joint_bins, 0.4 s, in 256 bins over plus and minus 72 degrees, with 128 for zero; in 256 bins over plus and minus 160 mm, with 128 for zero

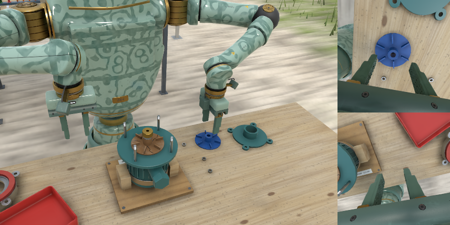R joints 102 47 -89 120 -123 113 40, 418 -184 207, 0 -1 -100, -6 -100 1, 39. L joints 101 61 -115 129 100 -85 4, 369 259 78, 1 0 -100, 100 -1 1, 64. Torso joints 308. Base. Camera 1072 -221 720, -74 34 -58, 39 92 4

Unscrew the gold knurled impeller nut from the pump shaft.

122 95 140 106 117 142 214 90 128 128 128 128 128 128 128 147 128 128 128 128
